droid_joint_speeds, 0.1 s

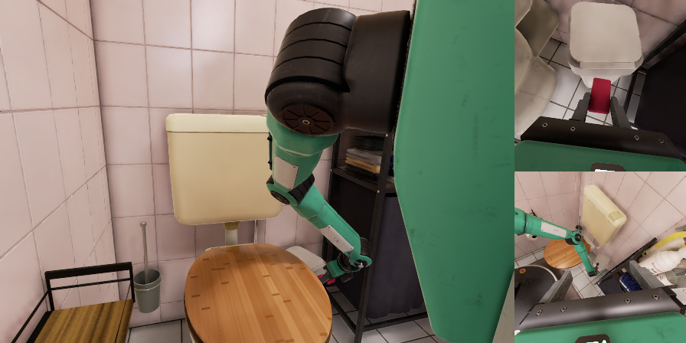R joints 93 20 -39 105 -82 92 -19, 478 18 1147, 17 73 -67, 91 15 40, 110. L joints 55 22 -107 55 -145 61 124, 652 299 316, 33 46 -82, 82 -58 0, 37. Torso joints 406. Camera -259 164 932, 87 43 -24, 45 -89 4

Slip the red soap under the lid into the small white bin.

[0.00, 0.00, 0.00, 0.00, 0.00, 0.00, 0.00, 0.00, -0.01, 0.04, 0.05, -0.12, 0.12, -0.16, -0.18, 0.75, 0.000]
